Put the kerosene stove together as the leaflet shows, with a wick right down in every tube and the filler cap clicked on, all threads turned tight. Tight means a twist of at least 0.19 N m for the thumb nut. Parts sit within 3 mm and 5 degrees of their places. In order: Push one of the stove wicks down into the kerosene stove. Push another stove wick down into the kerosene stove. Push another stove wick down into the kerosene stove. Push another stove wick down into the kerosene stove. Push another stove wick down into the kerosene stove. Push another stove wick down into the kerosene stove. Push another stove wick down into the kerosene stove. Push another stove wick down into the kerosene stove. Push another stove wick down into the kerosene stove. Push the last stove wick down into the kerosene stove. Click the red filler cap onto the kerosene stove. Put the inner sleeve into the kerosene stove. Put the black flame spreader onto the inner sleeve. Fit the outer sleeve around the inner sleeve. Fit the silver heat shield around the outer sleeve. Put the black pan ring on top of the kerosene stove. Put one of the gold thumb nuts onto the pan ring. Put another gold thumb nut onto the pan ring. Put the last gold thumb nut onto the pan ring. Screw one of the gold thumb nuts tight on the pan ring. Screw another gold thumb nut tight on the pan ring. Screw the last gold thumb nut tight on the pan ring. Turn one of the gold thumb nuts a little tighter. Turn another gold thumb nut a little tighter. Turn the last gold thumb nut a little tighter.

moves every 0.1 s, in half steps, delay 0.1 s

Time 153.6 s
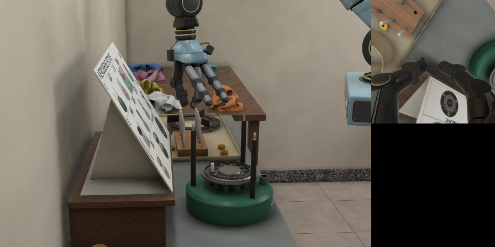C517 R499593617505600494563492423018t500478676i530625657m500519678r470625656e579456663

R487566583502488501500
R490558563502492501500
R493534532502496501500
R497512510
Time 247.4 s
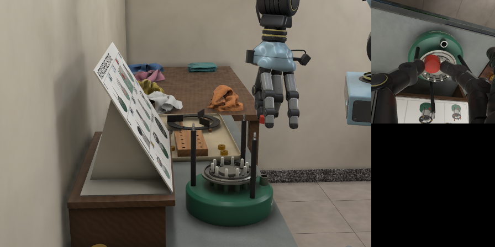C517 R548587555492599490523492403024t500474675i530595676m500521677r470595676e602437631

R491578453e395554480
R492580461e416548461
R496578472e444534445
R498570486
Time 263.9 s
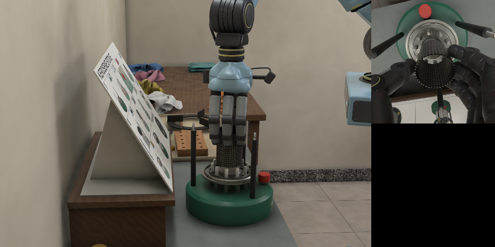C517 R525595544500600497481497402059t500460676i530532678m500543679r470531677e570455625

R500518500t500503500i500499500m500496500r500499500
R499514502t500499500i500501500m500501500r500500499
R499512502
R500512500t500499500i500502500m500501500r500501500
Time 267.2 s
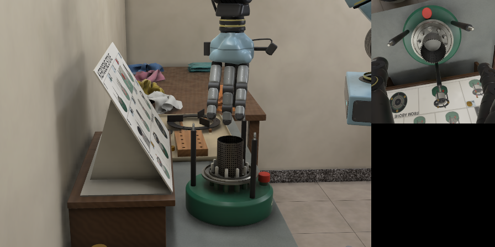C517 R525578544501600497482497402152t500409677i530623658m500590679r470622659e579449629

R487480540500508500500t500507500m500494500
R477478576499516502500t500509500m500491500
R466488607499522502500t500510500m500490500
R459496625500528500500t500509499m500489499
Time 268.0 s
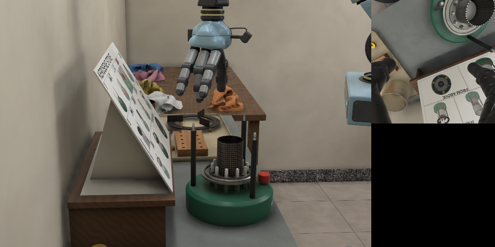C517 R513575580499600496456495410122t500425676i530625657m500570678r470624657e590443643

R459500630502528501500t500508500m500489501
R460500631503528500500t500508500m500489500
R460500631503528500500t500508500m500488500
R458502630502528501500t500509500m500488498
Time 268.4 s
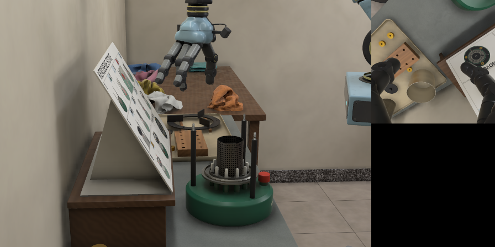C517 R504575608498600496438495421101t500432676i530625657m500557678r470624657e594444652

R459504630502528501500t500509500m500488493e496516545
R460514628502526501500t500509500m500489488
R460528628502526501500t500509500m500490485
R462542622502522501500t500509500m500490489
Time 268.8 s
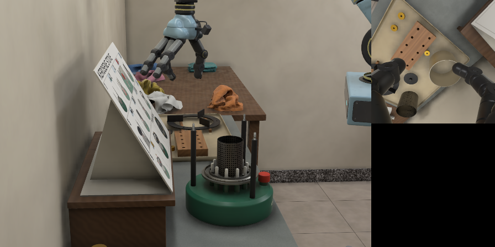C517 R495576636497600496424495436076t500442676i530625657m500541671r470624657e593447661

R462558615502520501500t500509496m500490494
R466576607502516501500t500510491m500490498
R468588597502514501500t500511486m500494499
R472598589502512501500t500511485m500495500
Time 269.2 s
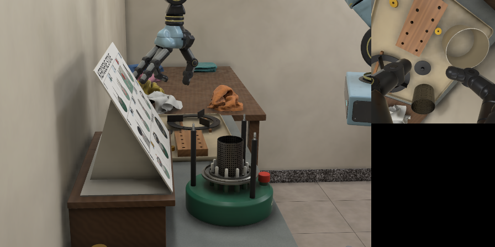C517 R486588661497600497415495448052t500453673i530625657m500529660r470624657e585456672

R472604582503510502500t500510490m500496500e453566552
R475610579503508502500t500509495e453572552
R476610577500506503500t500507499e453574547
R478602564500506503500t500506500e458568536
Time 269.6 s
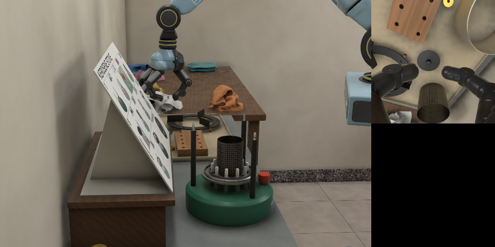C517 R480610680497600498411496456033t500467658i530625657m500523660r470624657e574470684

R486586542t500505500e466556524
R491558518t500503500i500500501m500498499e476536512
R498526503t500503499i500497503m500495498r500497503e489514501
Rt500502500i500500501m500501500r500501500e497500498
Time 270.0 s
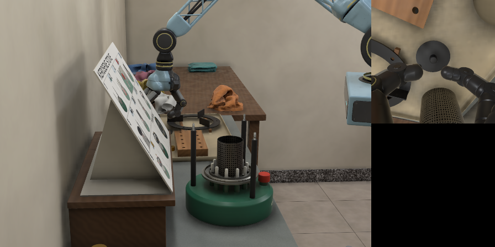C517 R477628690496600497409495458026t500472658i530625657m500522660r470624657e567483690

R500498497502500501500m500499500r500500501
Rt500502500i500501499m500503501r500501499
R498512499t500501500
R497532500i500502498r500502498
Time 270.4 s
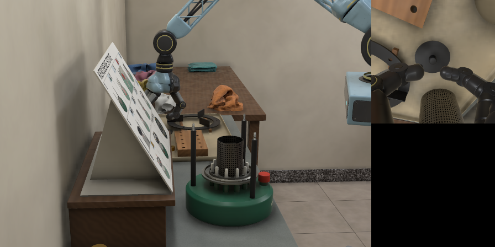C517 R477628690496600498409495458023t500474658i530623658m500521659r470624658e566483690

R496544502
R496540502
R500526500t500504500m500497500r500502498
Rt500505500i500502498m500495500
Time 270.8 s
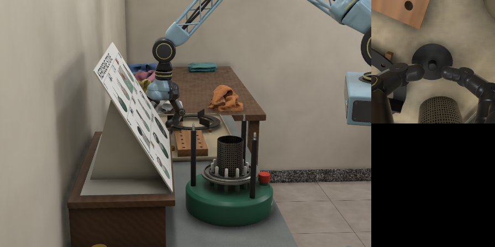C517 R476636690496600498409495458025t500475658i530622659m500522660r470623659e563488690

R501502498t500505500
Rt500504500m500495500
Rt500503500i500503497m500495500r500503497
Rt500503500m500495500
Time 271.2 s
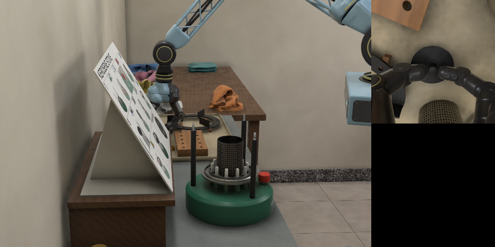C517 R476638690496600498409495458015t500480658i530621660m500518660r470621660e562489690

Rt500503500m500495500
Rt500500499i500503497m500498499
Rt500501498i500501499m500496497r500501499
Rt500502498i500496504m500495497r500496503
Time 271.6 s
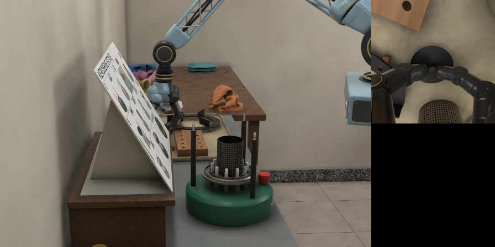C517 R476637690495600498409495458010t500481658i530621661m500515660r470621661e562488690

R500498500t500503499i500494505r500494505
R500494500t500503499i500494504r500495504
R500488500i500496503
R500482500t500504498i500496503m500495498r500498501
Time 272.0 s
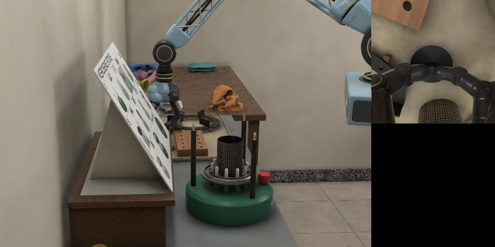C517 R476637690496600498409495458008t500482657i530614666m500513659r470614666e563488690

R500464500i500493505r500497502
R500436500r500497502
R503406490500498500500i500496502r500494504
R508384476500494500500i500498501e547434481
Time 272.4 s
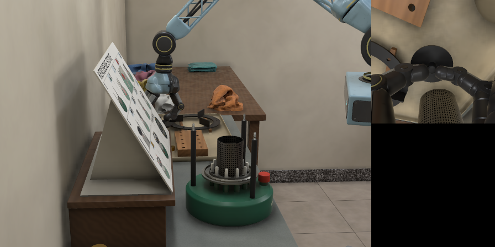C517 R476626690495600498409495458008t500482658i530608670m500513660r470610669e566483689

R514378455500490500500i500497501e552430475
R519382439500486500500i500495503r500497501
R523390424500484497500
R526396417500482497500i500494503r500497501
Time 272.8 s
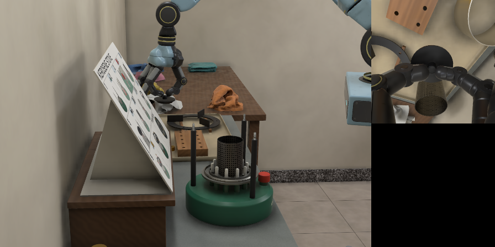C517 R479601679494600498413494450008t500482658i530603673m500513660r470604672e577468683

R529404409498480499500i500497501r500494503
R532416399498478499500
R535432388500474497500i500497501r500494503
R537452380500472497500i500496502r500496502e529466459
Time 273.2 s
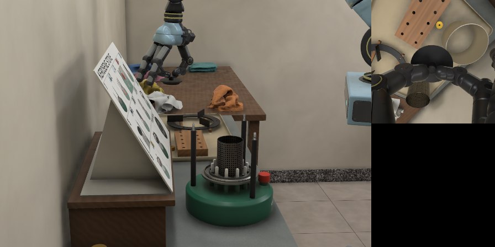C517 R486582659495600498422495438008t500482658i530599674m500513660r470599675e587455672

R541470375497472498500
R542486373497472498500
R540494369498470499500
R541498368498470499500
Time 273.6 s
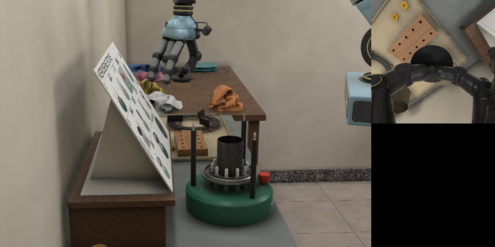C517 R495576633496600497437495423008t500482658i530595676m500513660r470596676e592448663

R543500369498472499500
R540500372498472499500e490494467
R541500370498470499500e486498469
R540500372498470499500e484500465
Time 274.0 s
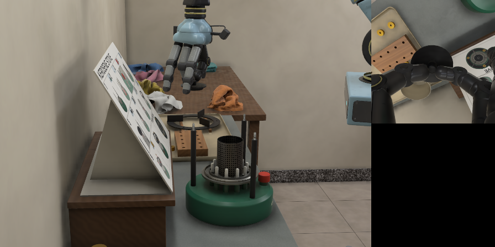C517 R504576605497600496455495411008t500482658i530595676m500513660r470596676e592445654

R541502370500472500500e479502461
R541506370500474500500
R540512372498476499500
R541520375498480499500
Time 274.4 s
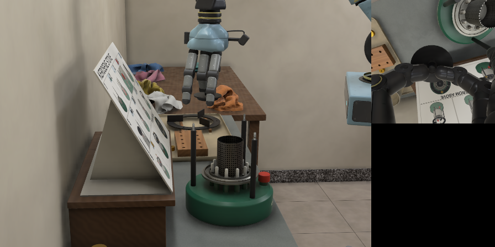C517 R513577577498600496474496403008t500482658i530595676m500513660r470596676e588445646

R539530376498486499500
R539536376497488500500
R532542396497490500500
R524546430
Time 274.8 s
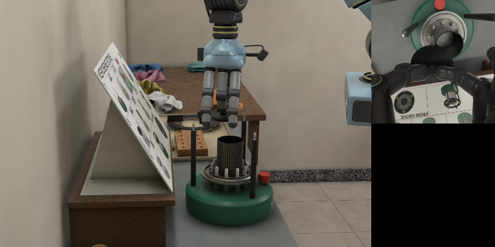C517 R522584550499600496485496401008t500482657i530595676m500513660r470596676e578449633

R514538463499498502500
R505518486
hold
hold
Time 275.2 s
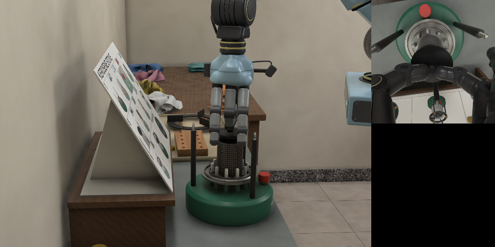C517 R525590543499600496486496401008t500482657i530595676m500513660r470596676e573453626

hold
hold
R502508501
R502516501
R502518501
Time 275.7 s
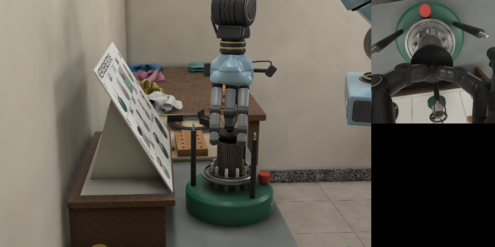C517 R525591543499600495486495401008t500482657i530595676m500513660r470596676e573453626

R500516500t500503499m500496498r500499500
R500514500t500501500m500498500e488510503
R500514500t500499500m500501500r500501500e488510503
R500508503r500501500e494504501
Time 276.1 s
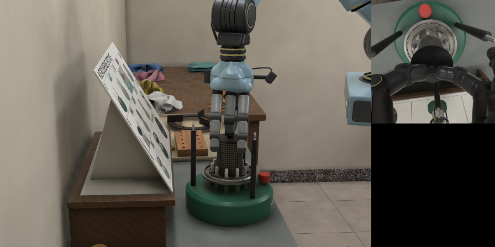C517 R525595543499600495486495401008t500482658i530595676m500513660r470595676e570455626

Rt500498500m500501500e498502499
Rt500498500m500501500
Rt500496500m500504500
Rt500493500i500510495m500508500r500509495
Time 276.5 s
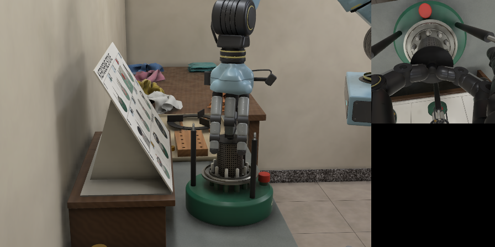C517 R525596543499600495486495401011t500480658i530595676m500515659r470596676e570455626

Rt500495500i500517491m500508501r500516491
R500500500t500498500i500518489m500504500r500517490
R500492500t500501500i500514490m500501500r500516489
R500462500i500511492r500513490
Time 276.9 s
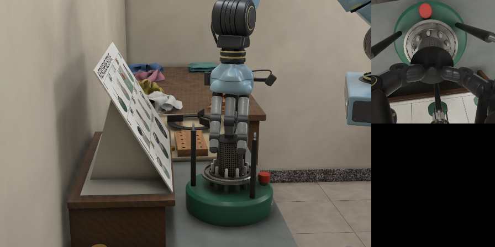C517 R525596544499600495486495401024t500475657i530612667m500522660r470612667e570455626

R500432500i500510492r500510492
R500418500i500507494r500506495
R500428500i500504496r500503497
R500458500
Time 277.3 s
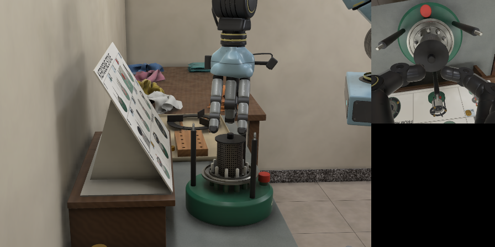C517 R525584543498600495486495401023t500476657i530622659m500522660r470623659e576450628

R500486500
Rr500501499
hold
hold
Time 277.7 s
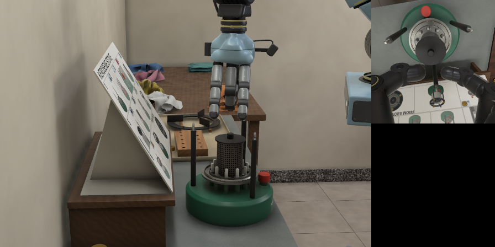C517 R525579543499600495486495401022t500476657i530624657m500522660r470624657e579449629

hold
Rt500497504i500498502m500503504r500498502
Rt500482515i500490508m500519514r500490508
Rt500456522i500478516m500544521r500478516
Rt500443516i500471518m500559514r500472518
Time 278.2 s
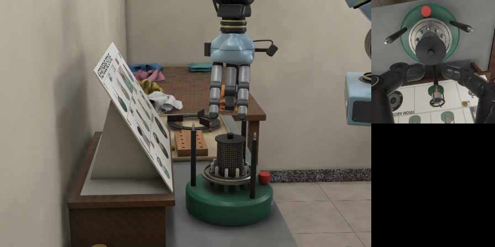C517 R525579543499600495486495401032t500472663i530622659m500527665r470622659e579449629

Rt500452505i500476513m500543504r500476513
Rt500468497r500485507
Rt500484496m500511498
Ri500498501
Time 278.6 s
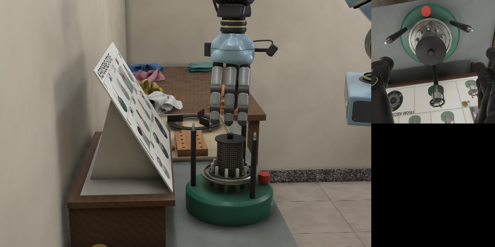C517 R525579543499600495486495401145t500415678i530593677m500583680r470593677e579449629

Ri500498501m500503499
R493492515t500502499i500495500m500495499r500495500
R485480539t500506499i500492500m500491499r500492500
R472478572t500509500i500490500m500490500r500490500
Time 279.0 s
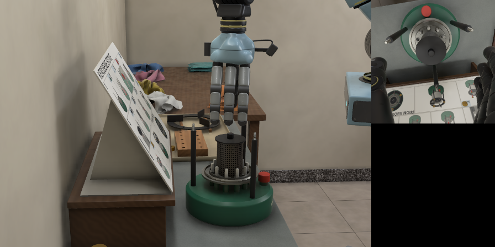C517 R524578545499600495487495401152t500410676i530587678m500585678r470588678e581448631

R462488602t500510500i500490500m500490500r500490500
R455498617501498498500t500510500i500489500m500495500r500490500e514500564
R453502623t500508500i500495500m500495500r500495500e510504563
R455506624t500506499i500496500m500496500r500496500e509504560
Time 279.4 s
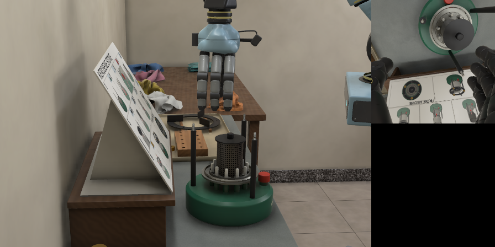C517 R515575567499600495487495401130t500422677i530574678m500575678r470575678e584447644

R455508621t500497500i500499500m500498500r500499500
R455512621503500500500t500500501i500496500m500496500r500496500
R455516621t500499500i500499500m500499500r500498500
R454520619t500504499r500499500
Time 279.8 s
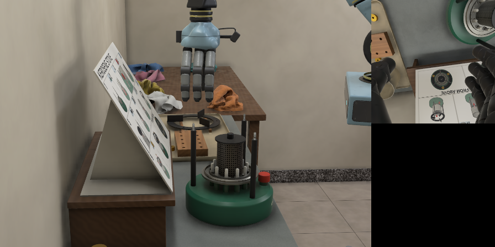C517 R506577590500600496488496401127t500422677i530572678m500572678r470573678e585448653

R454524619t500504499i500499500m500499500r500499500
R454526619t500501499i500501500m500501500r500501500e489530557
R456528620502498501500t500501500i500499500m500499500r500499500
R456528620i500501500m500501500r500501500
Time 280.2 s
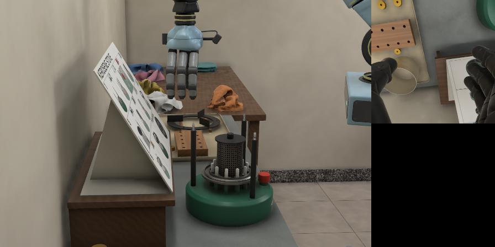C517 R496582616500600496488496401122t500426676i530571678m500571678r470571678e584453665

R456528620503500500500
R454528619
R454528619
R454526619502500501500e486544555
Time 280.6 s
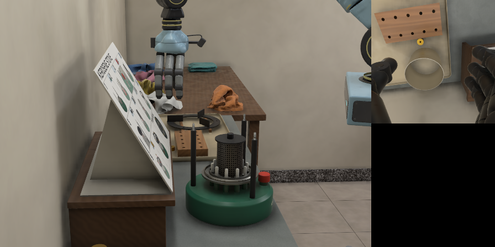C517 R486588641500600497489497401122t500426676i530572678m500572678r470572678e580461677

R454526619e484548553
R454528619e484550551
R455528617e483552545
R455528617503498502500e480554543
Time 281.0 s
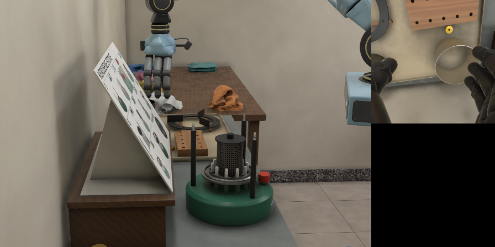C517 R476594667501600497489497401122t500426676i530572678m500572678r470572678e577472689

R456528620
R454528619
R454528619
R455528617
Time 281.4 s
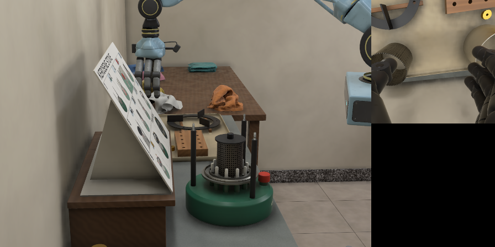C517 R465600696500600497490497401122t500426676i530572678m500572678r470572678e571488700

R454528616503500500500
R463534595
R474542561
R485532529503500502500e490534510
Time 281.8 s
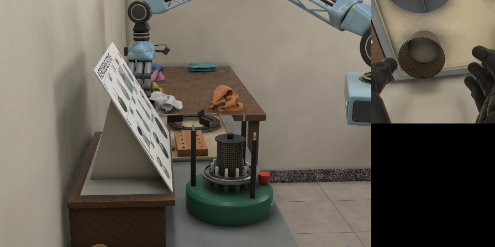C517 R457606717501600497490497401122t500426676i530572678m500572678r470572678e565501703

R493514510
hold
hold
hold
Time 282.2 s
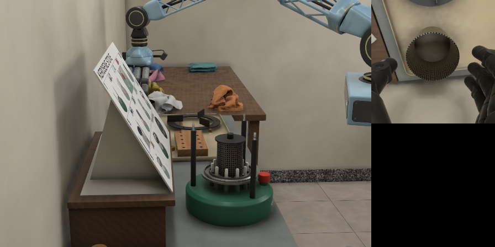C517 R455610721500600498490498401122t500426676i530572678m500572678r470572678e563506705

R501500498
R501504498
R498516499
R495532496
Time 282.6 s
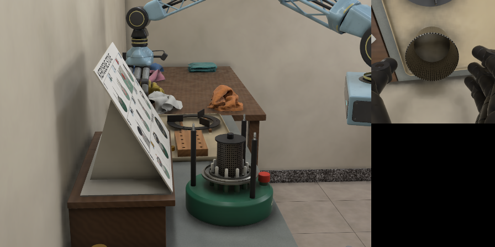C517 R455611721500600499490499401122t500426676i530572678m500572678r470572678e563505705

R497544498
R498544499
R500536500
R500526500t500502500i500498500m500498500r500498500
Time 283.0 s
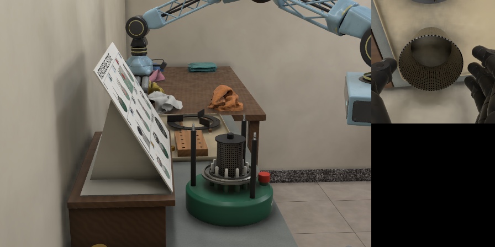C517 R455620720500600498490498401122t500426676i530572678m500572678r470572678e561510705

R500512500t500506500i500495500m500495500r500495500
R500502500t500509500i500491500m500491500r500492500
Rt500510500i500489500m500489500r500490500
Rt500508500i500489500m500489500r500489500
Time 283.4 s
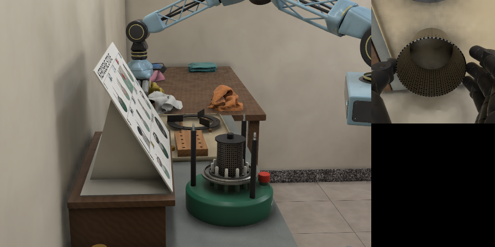C517 R455622720500600499490499401107t500433676i530563678m500563678r470564678e561511705

Rt500496500i500499500m500499500r500499500
Rt500504501i500499500m500497500r500499500
Rt500514501i500495501m500492501r500496501
Rt500521500i500491500m500489500r500491500
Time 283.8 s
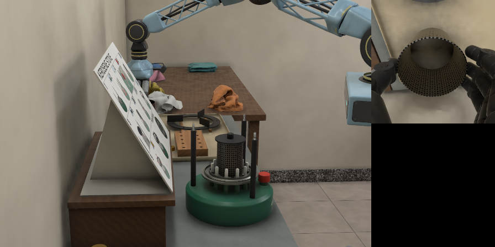C517 R455622720500600499490499401105t500434677i530560678m500562678r470561678e561511705

R500494500t500518500
R501486496t500521498i500487499m500480499r500489499
R506462479t500522498m500478499
R512442459i500487499
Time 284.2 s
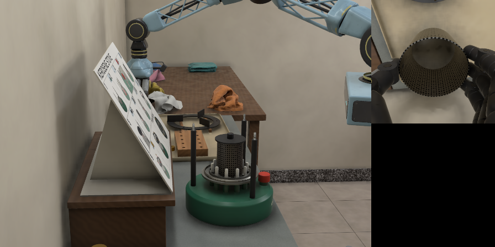C517 R455620719500600499490499401101t500438676i530556678m500562678r470554678e561510705

R518430428e523432483
R524432403t500523499e527424475
R527432392e526422467
R528430391e524424463
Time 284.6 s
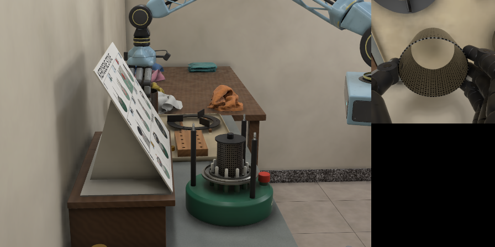C517 R459606703499600499490499401101t500437676i530555678m500561678r470553678e566496701

R527430392498502499500e523428460
R527432392e523434457
R528432391e521438456
R528432391
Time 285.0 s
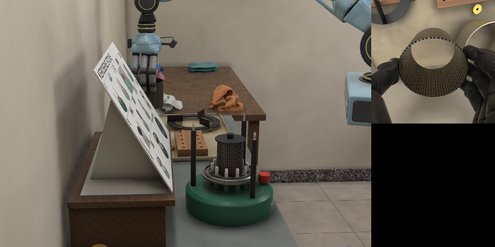C517 R466590677499600499489499401101t500437676i530555678m500561678r470553678e573477690

R527430389
R528432391
R528432391
R528434391498502499500
